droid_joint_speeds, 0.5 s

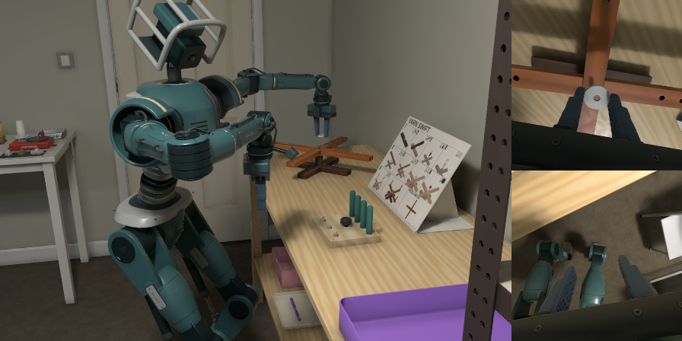R joints 93 42 -89 128 93 -90 68, 332 -121 172, 0 1 -100, 33 -95 -1, 58. L joints 54 97 -61 66 97 -85 41, 288 706 153, 1 0 -100, 95 -32 1, 33. Torso joints 367. Base. Camera 781 -1296 659, -35 89 -31, 93 36 -3

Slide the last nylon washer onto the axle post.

[0.00, 0.00, 0.00, 0.00, 0.00, 0.00, 0.00, 0.48, -0.04, -0.04, -0.05, -0.09, 0.02, 0.07, -0.03, 0.75, 0.000, 0.000, 0.000, 0.000]
